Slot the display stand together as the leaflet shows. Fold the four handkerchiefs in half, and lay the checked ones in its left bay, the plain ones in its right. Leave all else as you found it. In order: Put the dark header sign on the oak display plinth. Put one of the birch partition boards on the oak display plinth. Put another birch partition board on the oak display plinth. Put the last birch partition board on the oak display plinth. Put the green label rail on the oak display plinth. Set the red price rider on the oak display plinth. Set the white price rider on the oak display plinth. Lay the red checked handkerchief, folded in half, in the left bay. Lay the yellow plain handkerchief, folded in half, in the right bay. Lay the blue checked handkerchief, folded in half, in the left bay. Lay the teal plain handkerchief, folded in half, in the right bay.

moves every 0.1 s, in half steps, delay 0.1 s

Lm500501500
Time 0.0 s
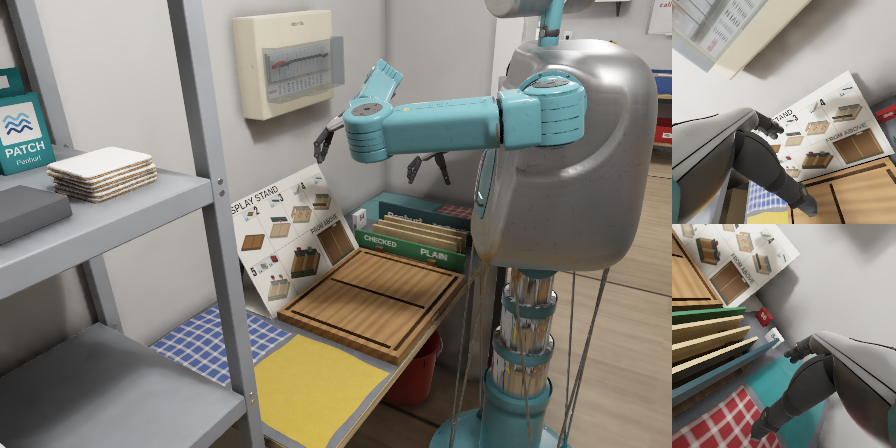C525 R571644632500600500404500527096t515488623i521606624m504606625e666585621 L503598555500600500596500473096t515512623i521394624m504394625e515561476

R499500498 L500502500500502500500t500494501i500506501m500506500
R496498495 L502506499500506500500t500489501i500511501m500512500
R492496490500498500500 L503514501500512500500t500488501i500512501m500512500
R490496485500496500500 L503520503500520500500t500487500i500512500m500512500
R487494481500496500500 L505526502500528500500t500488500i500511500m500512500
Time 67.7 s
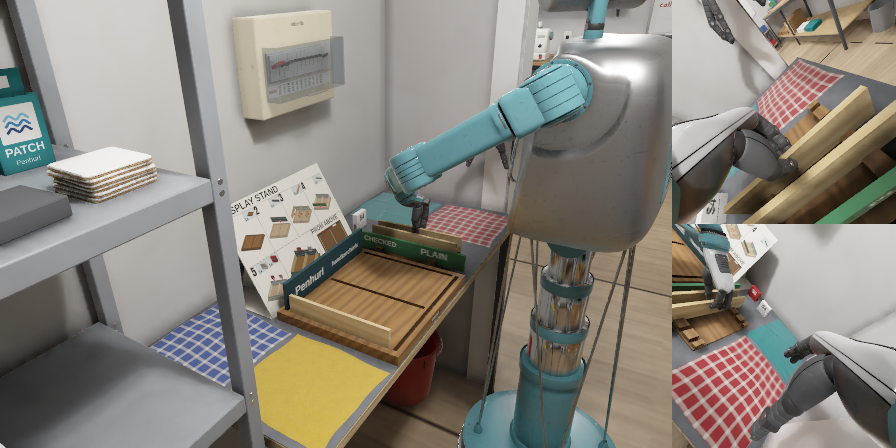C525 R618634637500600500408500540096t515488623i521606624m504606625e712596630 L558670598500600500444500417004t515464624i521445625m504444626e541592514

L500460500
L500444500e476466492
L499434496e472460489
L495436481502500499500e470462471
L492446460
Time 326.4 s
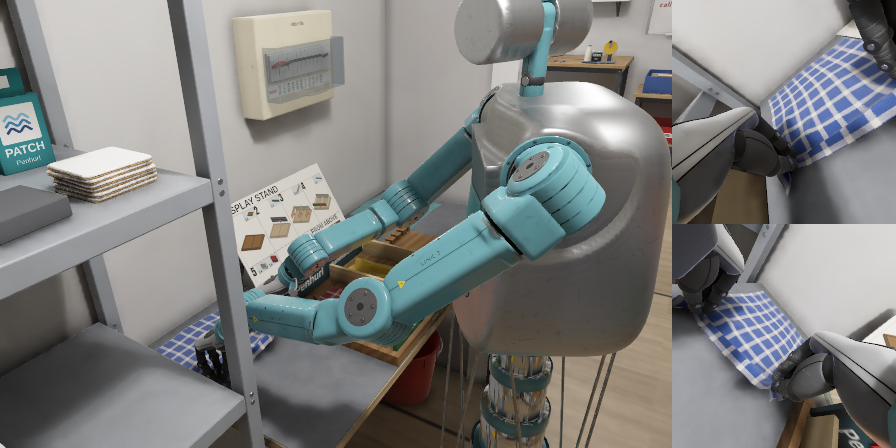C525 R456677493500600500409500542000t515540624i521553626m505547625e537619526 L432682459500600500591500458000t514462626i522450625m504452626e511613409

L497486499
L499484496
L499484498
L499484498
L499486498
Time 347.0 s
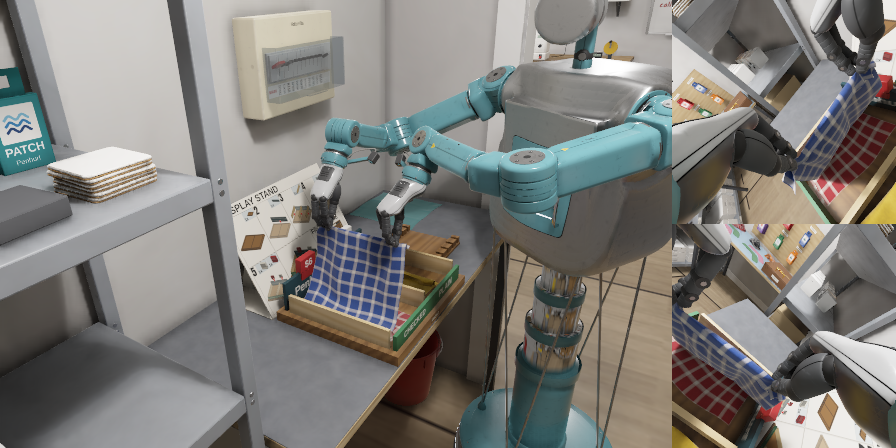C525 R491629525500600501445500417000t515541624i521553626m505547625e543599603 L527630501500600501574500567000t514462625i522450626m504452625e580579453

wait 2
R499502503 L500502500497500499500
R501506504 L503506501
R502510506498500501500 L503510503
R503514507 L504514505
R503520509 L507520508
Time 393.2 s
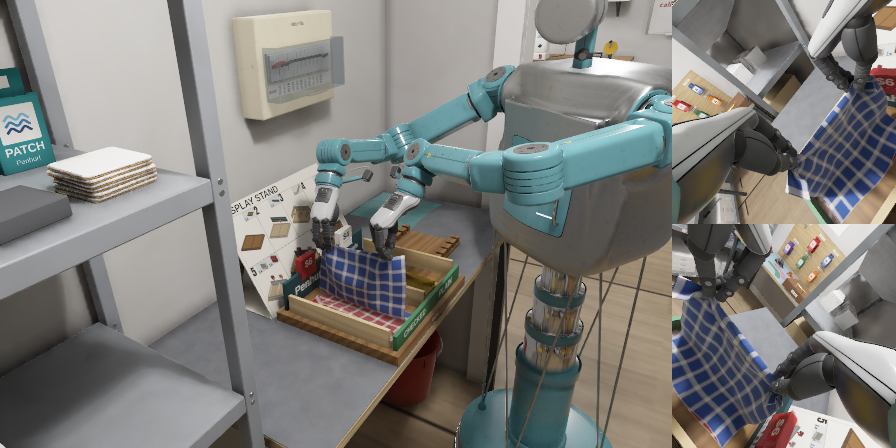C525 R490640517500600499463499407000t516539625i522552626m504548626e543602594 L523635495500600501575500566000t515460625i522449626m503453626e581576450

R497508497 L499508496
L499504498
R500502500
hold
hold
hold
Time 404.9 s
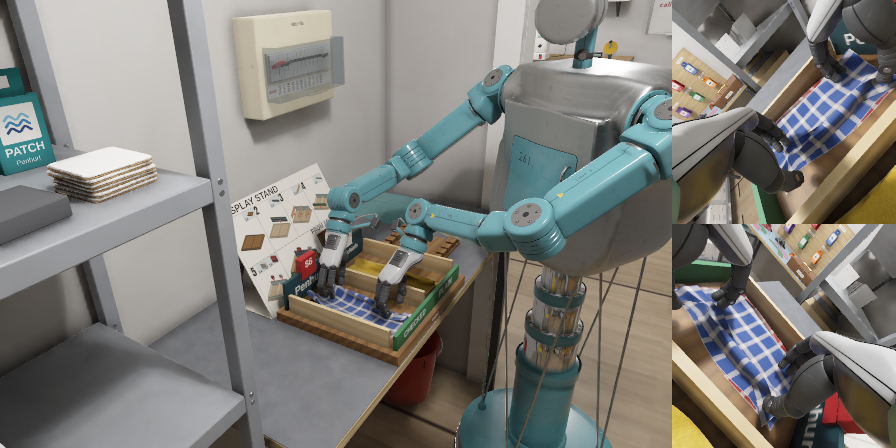C525 R494670522501600502456502410048t515515625i521578626m504578625e551614596 L528670501501600501569499573041t515481624i521425625m505425625e590607463

R500442500 L498444501
R499438498 L500440500
R498438501 L500438500499500498500e484470487
R500438500 L498438501e480460486
R500442500 L498444501e481458488
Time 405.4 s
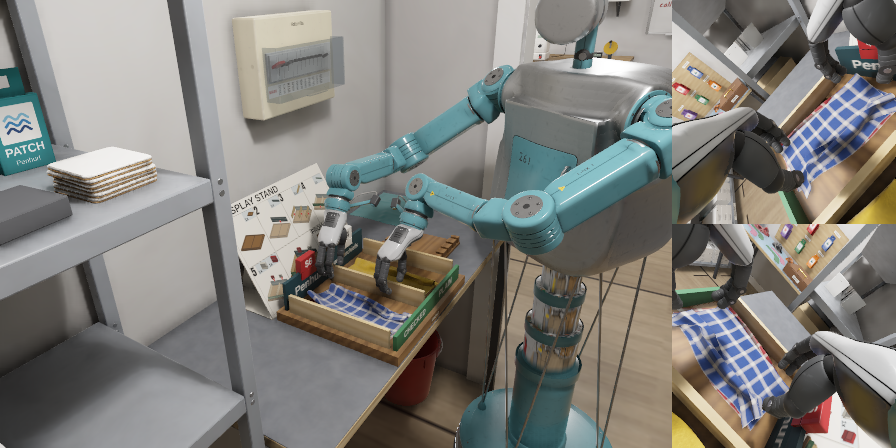C525 R494654522501600502456502410048t515515625i521578626m504578625e548609599 L527654501501600501569499573041t515481624i521425625m504425625e586600459

R500452500 L500452500e486466490
R499466498 L500466500e491474493
R499480498 L500480500e494480496
R500490500 Le497490497
L500498500
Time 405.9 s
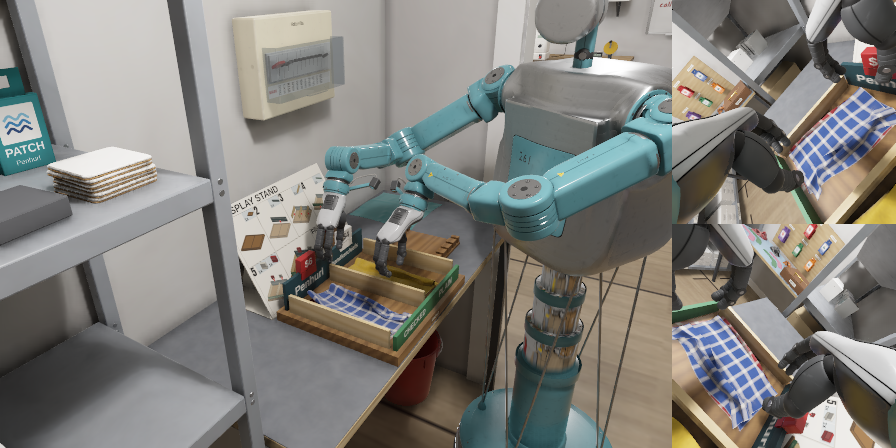C525 R494645522501600502456502410048t515515625i521578626m504578625e547606599 L527646501501600501569499573041t515481624i521425625m504425625e584594458

hold
hold
R496504500500502500500t500504500i500497500m500498500
R493510498500504500500t500509500i500491500m500492500
R490518495500506500500t500513500i500487500m500488500
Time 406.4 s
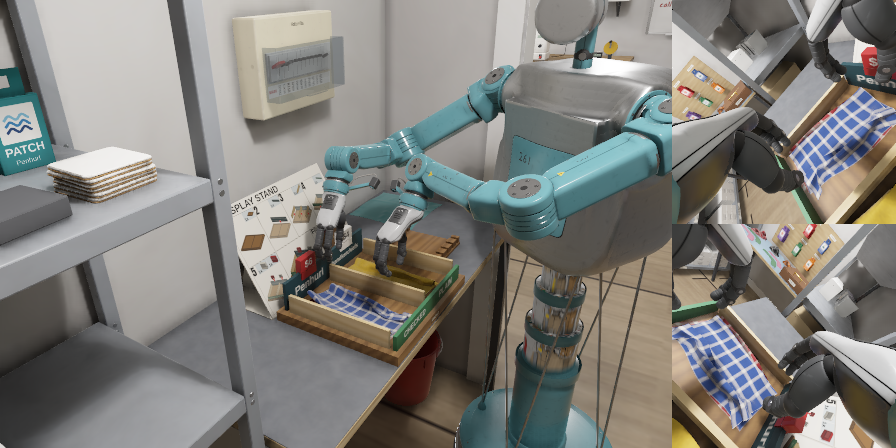C525 R493646522501600502455502411042t515519625i521575626m504575625e546606599 L527645501501600501569499573041t515481624i521425625m504425625e583594458

R485524493500510500500t500512500i500487500m500488500
R478530493498512501500t500502499i500497499m501500500
R476536494498514501500t500506498i500495498m501498499
R478538493498516501500t500503500i500498500m500496500
R480538492499514503500t500502500i500497500m500498500
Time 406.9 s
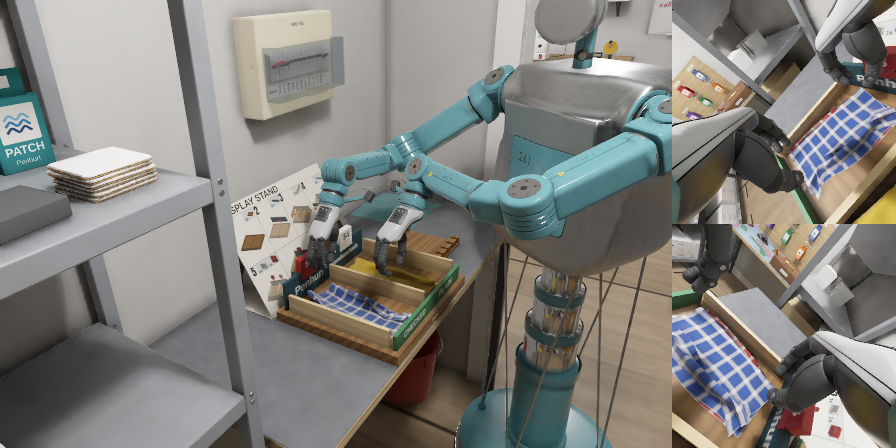C525 R488655520501600500445501417019t515530623i521563625m504565625e547609594 L527645501501600501569499573041t515481624i521425625m504425625e583594458

R485540493501508502500t500503500i500497500m500499500
R490542495500504500500t500500501i500500501m500498500
R495540498t500501500i499500500m500499500
R497534499t500504499i500497499m500498500
R497524499t500501500i500501500
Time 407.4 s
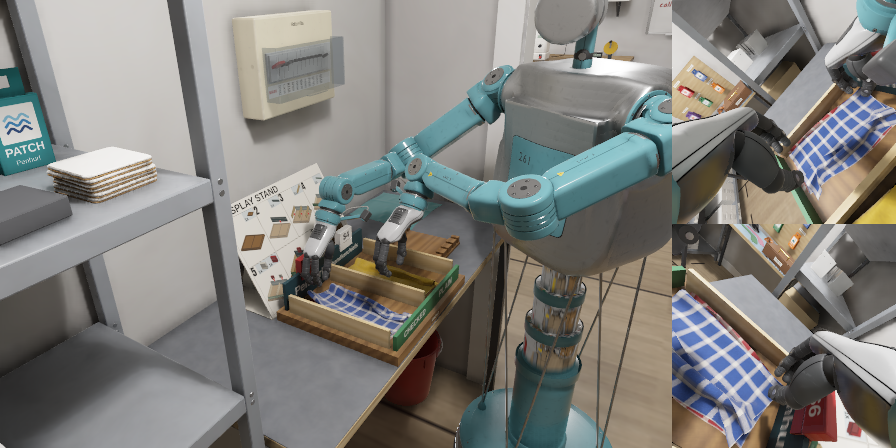C525 R486665519501600500441501419015t515532624i521561625m504563625e549611590 L527645501501600501569499573041t515481624i521425625m504425625e583594458

R499514498t500499500
R500506500i500502501
hold
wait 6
R500502500
R499506498501498502500
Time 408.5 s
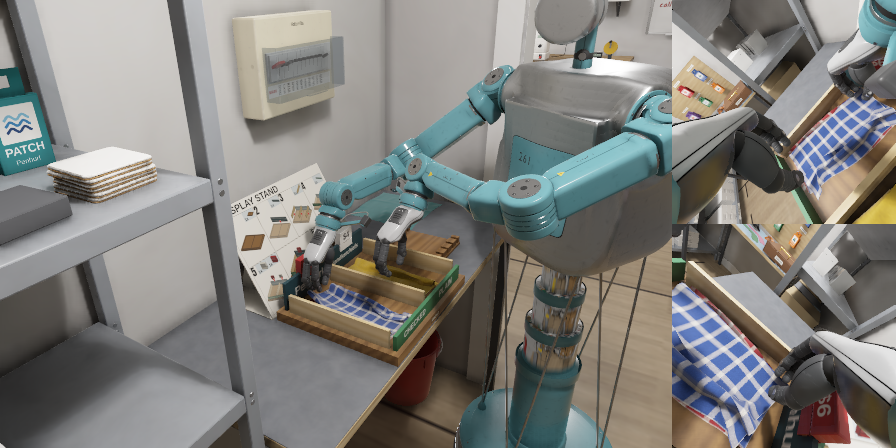C525 R485667519501600500441501419016t515532624i521562626m504562625e549612589 L527645501501600501569499573041t515481624i521425625m504425625e583594458

R499510496
R499512498
R499512498
R499512498
R499512496
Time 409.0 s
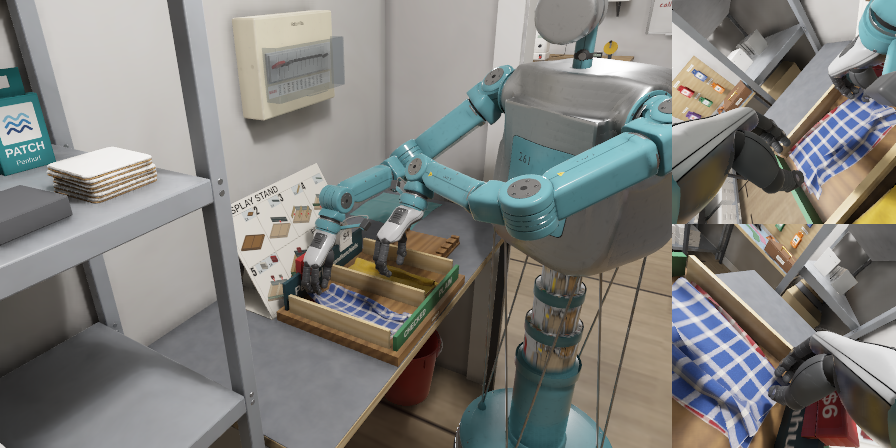C525 R485670519500600500442500419016t515532624i521562626m504562625e549612587 L527645501501600501569499573041t515481624i521425625m504425625e583594458

R497510497
R497510499
R499512498
R499512498
R499510498
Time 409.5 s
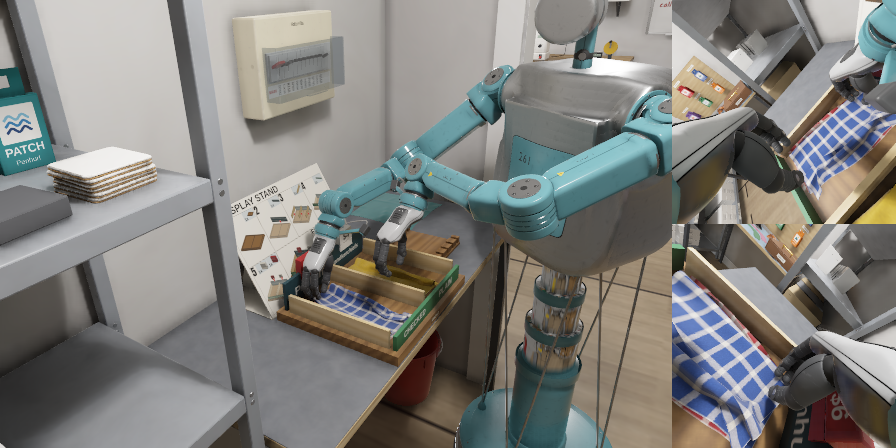C525 R485673518500600501442500419016t515532624i521562626m504562625e549613585 L527645501501600501569499573041t515481624i521425625m504425625e583594458

R499510498
R499512498
R500512500
R500512500
R500512500
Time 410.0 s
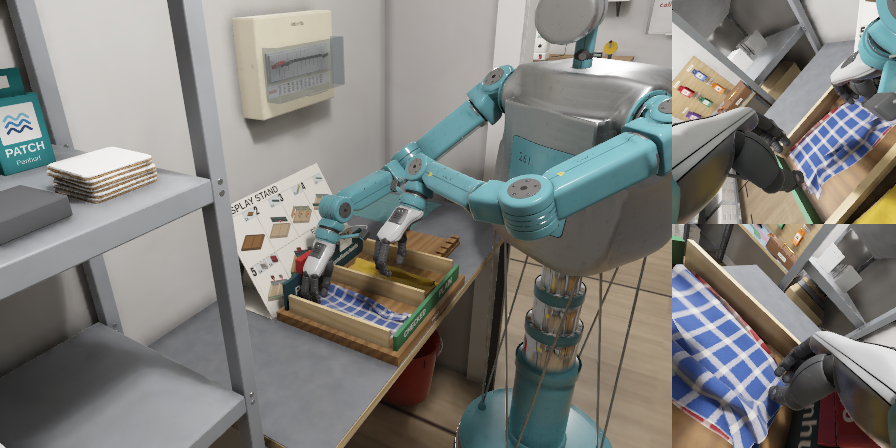C525 R484676518500600500442500419016t515532624i521562626m504562625e550613584 L527645501501600501569499573041t515481624i521425625m504425625e583594458

Rm500500501
R500500500i500501500
R500500500500500500500
hold
hold
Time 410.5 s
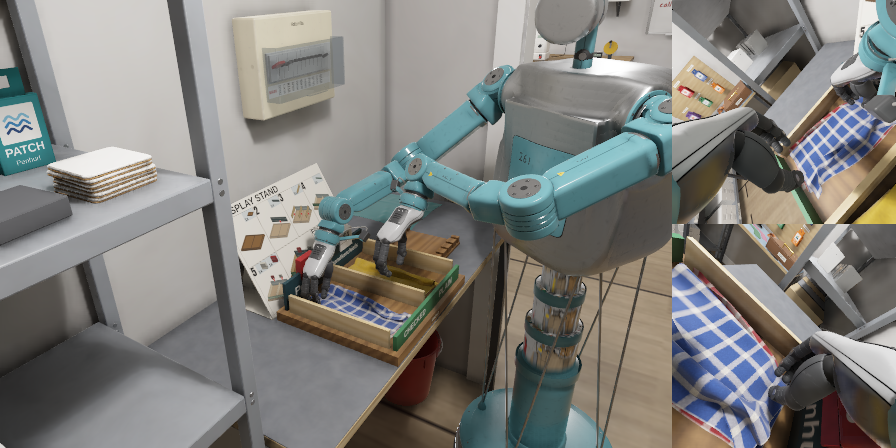C525 R484676517499600500442500419015t515531624i521562625m504562625e550613584 L527646501501600501569499573041t515481624i521425625m504425625e583594458

hold
hold
R501496502t500498500i500502500m500503500 L501498497t500499500i500502500m500501500
R501490502t500492501i500508500m499509500 L504496494t500498500
R502480499t500490501i500510500m499513500 L508492488t500494500i500504500m500502500
R501468497t500492500m500508500 L513490482t500499500i500501500m501500500
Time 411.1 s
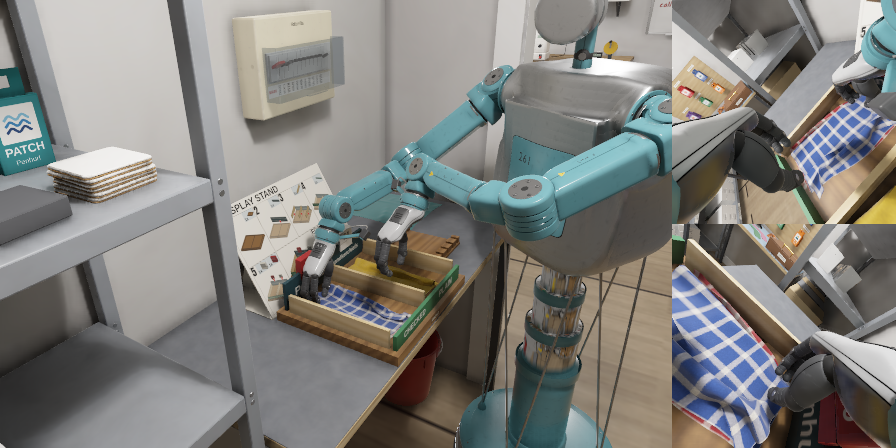C525 R484674518500600500442500419029t515525625i521568625m504570626e550613585 L528645500501600501569499573038t515479624i521427625m504426625e584594456

R502456499 L516490475t500496500i500503500m500502500
R503446497 L520490469t500501500i500499500m500501500
R507436495m500499500 L522490462
R508432493 L523492457500502500500
R513434489 L519494454500506500500
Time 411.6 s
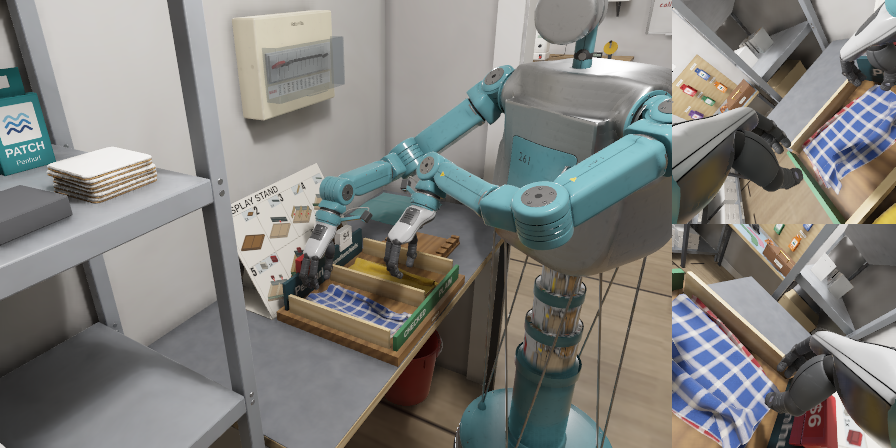C525 R486659516499600500442500419036t515521624i521572625m504573626e548610589 L534642491501600501569499572036t515478624i521428625m504428625e587594446

R517438483500502500500 L516498451500510500500e522490445
R526446473499508498500 L513498450500510500500
R534456464499514498500 L513498450500510500500
R541470455499516498500 L514500452500508500500
R543480450502518499500 L513500450500508500500
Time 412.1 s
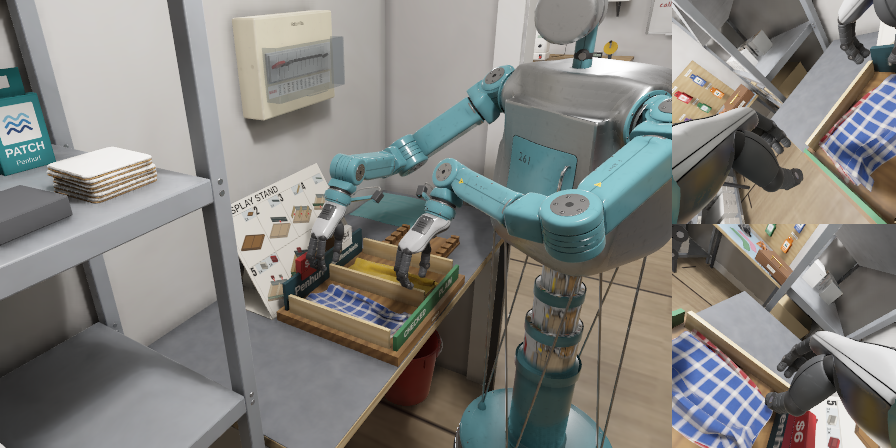C525 R493646509500600500435500424036t515521624i521572625m504572626e547609588 L537641478500600501575499566036t515479624i521427625m504428625e594592431

R545484449502518499500 L513500450500510500500
R543484450500518500500 L514498452500510500500
R541486455500516500500 L512498457500508500500
R535488461499514498500 L509500462500506500500e526486467
R524492472499510498500 L507500474
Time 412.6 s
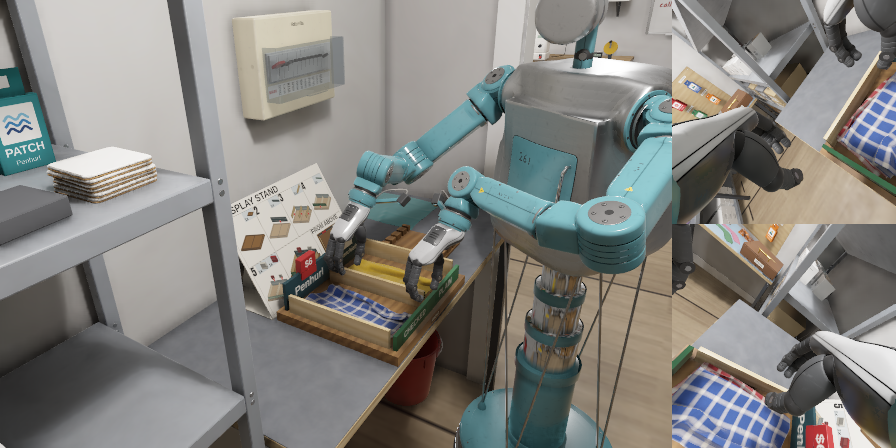C525 R504642496501600500424500435036t515521624i521572625m504572626e549611578 L541641466500600501580499560036t515479624i521427625m504428625e603590420

R515496484 L504500483500502500500
R508498493500502500500
hold
hold
hold
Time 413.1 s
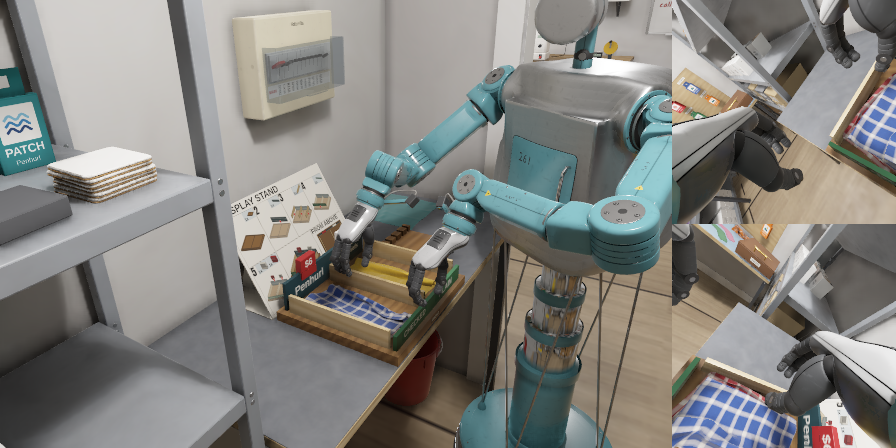C525 R507641494501600500422501437036t515521624i521572625m504572626e549612575 L541641464500600501581499559036t515479624i521427625m504428625e604589418

B500500498
B500500494
B500500487
B500500479
B500500472
B500500466
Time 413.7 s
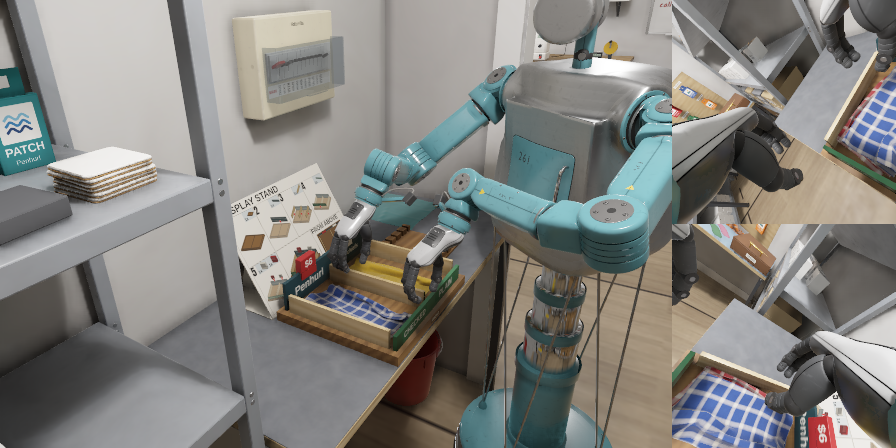C525 R505641501501600500419501441036t515521624i521572625m504572626e552612581 L538641469500600501583499555036t515479624i521427625m504428625e597589421

B500500460
B500500454
B500500449
B500500444
B500500438
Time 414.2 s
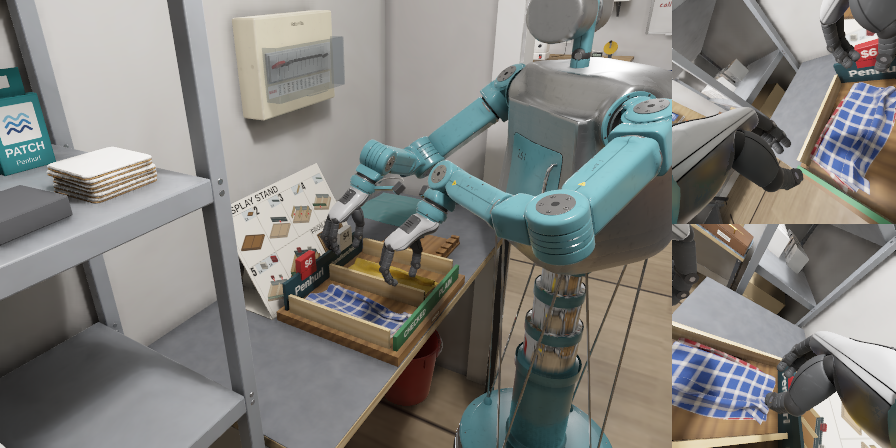C525 R501641525501600500410501456036t515521624i521572625m504572626e563612597 L528641488501600501592499540036t515479624i521427625m504428625e577589431

B500500434
B500500430
B500500427
B500500424
B500500422
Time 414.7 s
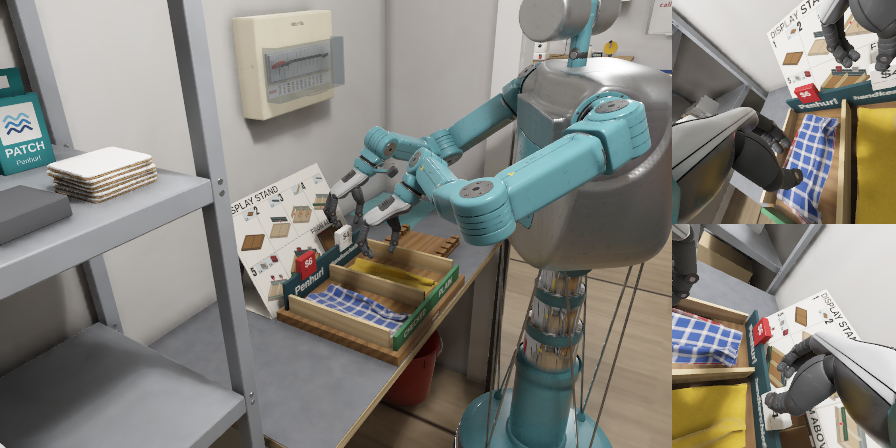C525 R504641563501600499402501482036t515521624i521572625m504572626e584612616 L521641520501600500599499513036t515479624i521427625m504428625e552589453

B500500420
B500500419
B500500419
B500500419
B500500420
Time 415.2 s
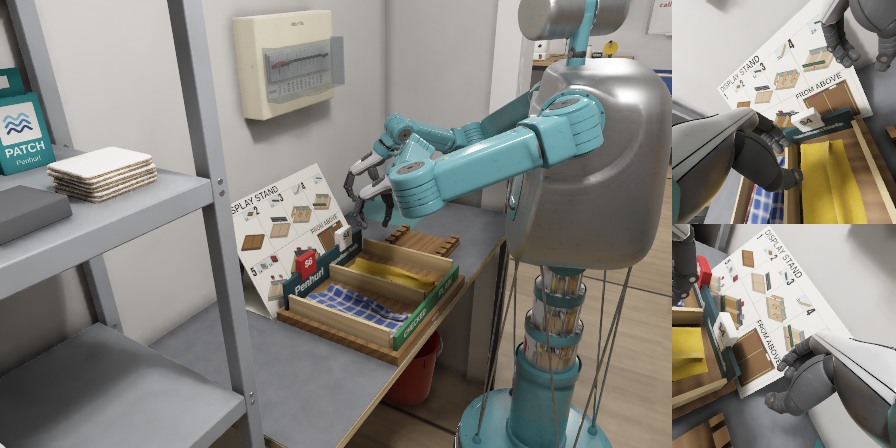C525 R521641604500600499401501514036t515521624i521572625m504572626e613612630 L523641558501600500598499482036t515479624i521427625m504428625e531589484

B500500421
B500500423
B500500426
B500500429
B500500432
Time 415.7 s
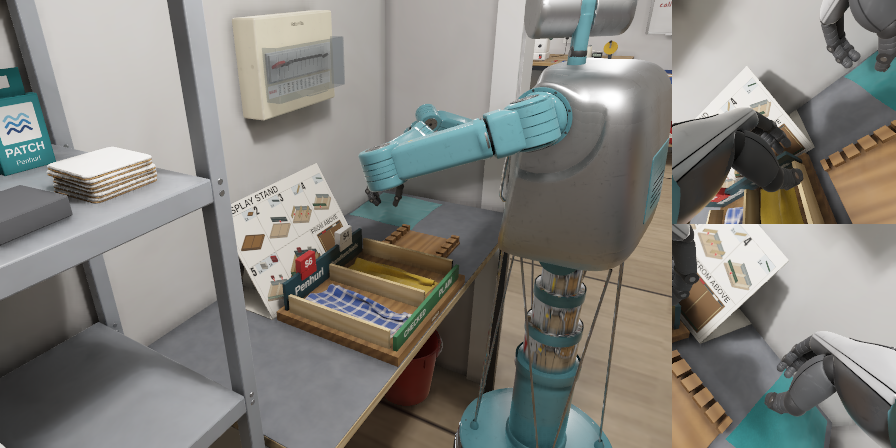C525 R547641637500600499410501543036t515521624i521572625m504572626e642612634 L536641592501600500588499453036t515479624i521427625m504428625e522589519

B500500436
B500500441
B500500447
B500500452
B500500458
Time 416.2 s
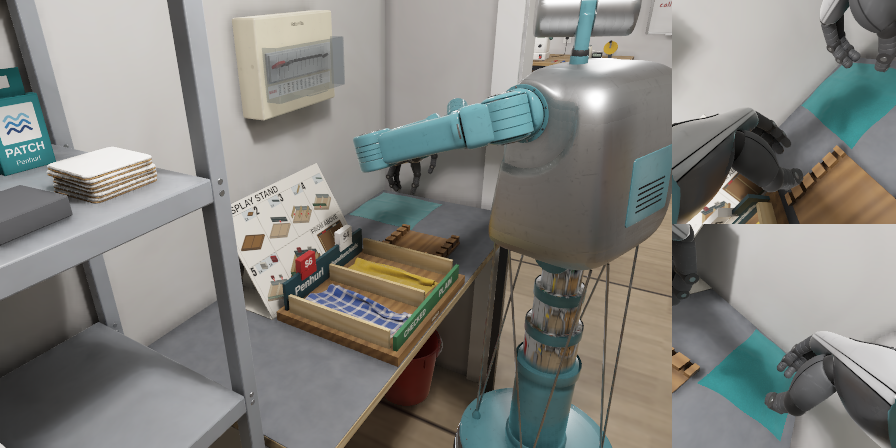C525 R574641655500600499422501562036t515521624i521572625m504572626e665612631 L552641615501600500575499434036t515479624i521427625m504428625e522589546

B500500464
B500500470
B500500476
B500500483
B500500491
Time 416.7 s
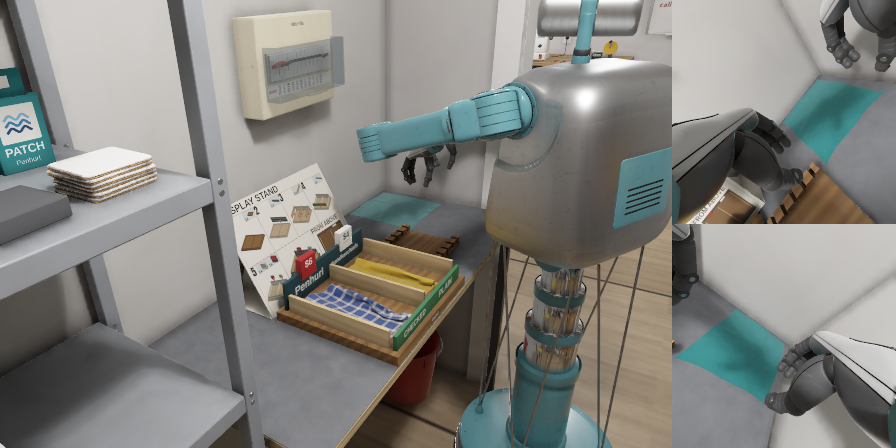C525 R590641663500600499430501571036t515521624i521572625m504572626e675612628 L563641625501600500567499425036t515479624i521427625m504428625e524589559

hold
hold
hold
hold
hold
R500508500e495516493 L500508500e507540491
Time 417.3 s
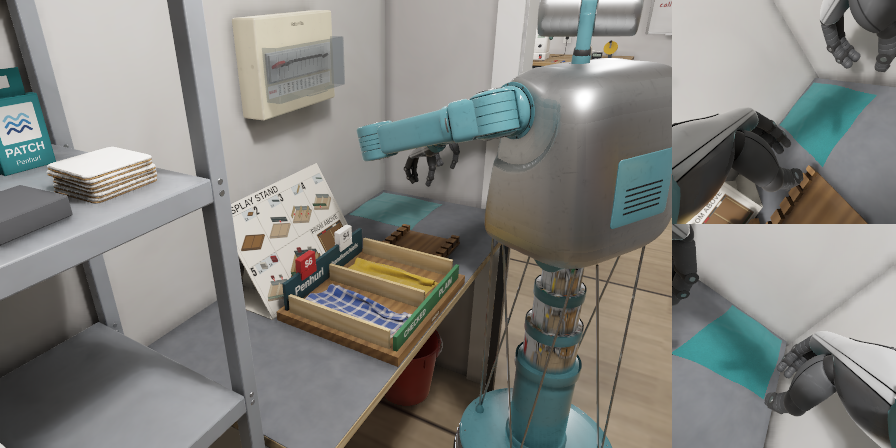C525 R591641663500600499431501572036t515521624i521572625m504572626e676612628 L564641626501600500566499425036t515479624i521427625m504428625e524589559

R500524500e487542483 L501524502e521598482
R500538500e484562480 L500540500e532634477
R500540500e482568481 L500540500e541636478
R500532500e483556483 L500532500e546620481
Re483536483 L499514498e551592483
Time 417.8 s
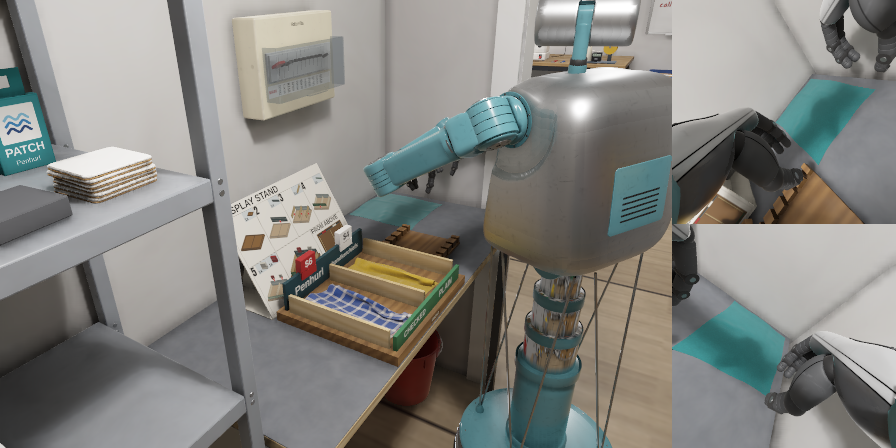C525 R591649663500600499431501572036t515521624i521572625m504572626e672626623 L564649626501600499566499425036t515479624i521427625m504428625e533620554

Le538550488
hold
hold
hold
R500506504 L497506503
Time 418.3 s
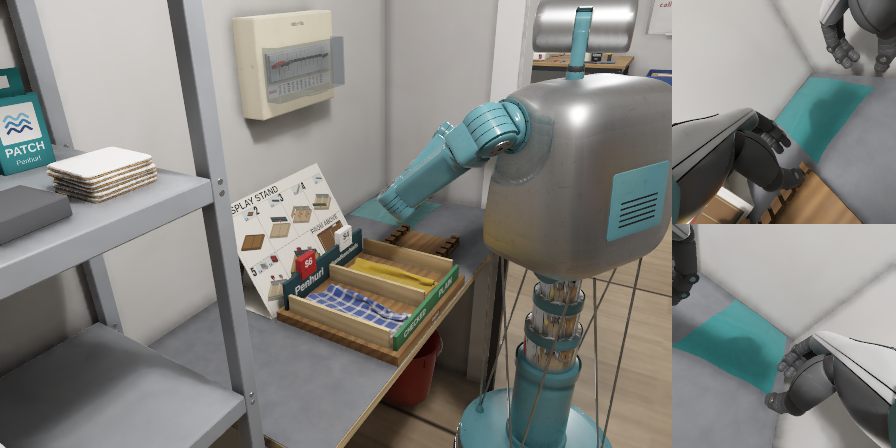C525 R591650663500600499431501572036t515521624i521572625m504572626e671628621 L564650626501600500566499425036t515479624i521427625m504428625e538626552

R496512508e505494507 L496512508
R493522515e507490514 L495524515
R491530522e502492510 L492532520
R489540528 L490540525
R488544530 L488544530
